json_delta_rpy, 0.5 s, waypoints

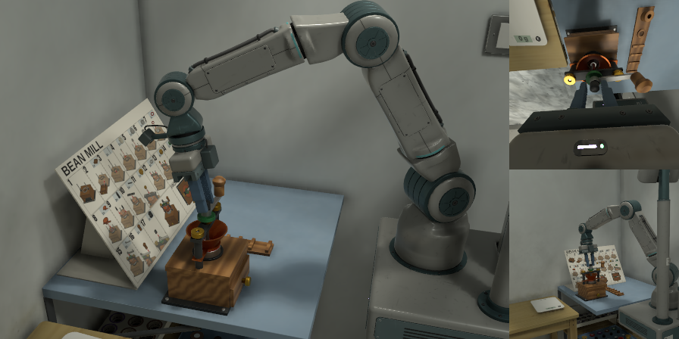R 506 189 206, -21 0 -98, 1 -100 0, 26. Camera 169 1090 767, 23 -86 -46, -97 -26 1

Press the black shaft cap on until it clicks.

{"arm": {"position": {"x": -1.3, "y": 0.1, "z": 17.6}, "rotation": {"roll": 0.1, "pitch": -11.7, "yaw": 0.0}}}
